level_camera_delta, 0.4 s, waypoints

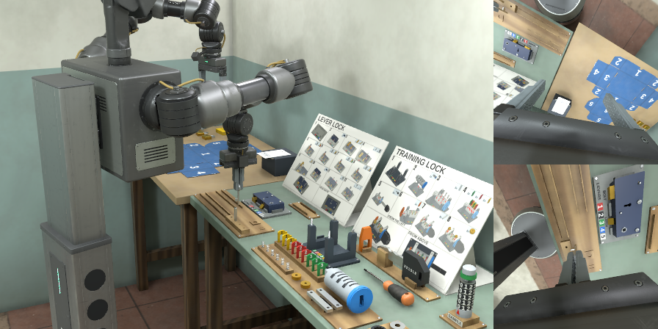R -28 691 1876, 0 100 0, 90 0 43, 3. L -123 450 2214, 0 100 0, -62 0 78, 110. Base. Camera 1609, 0 31 95, 100 0 0

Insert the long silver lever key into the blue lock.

R573500585500500500497 L501500500 B500500500
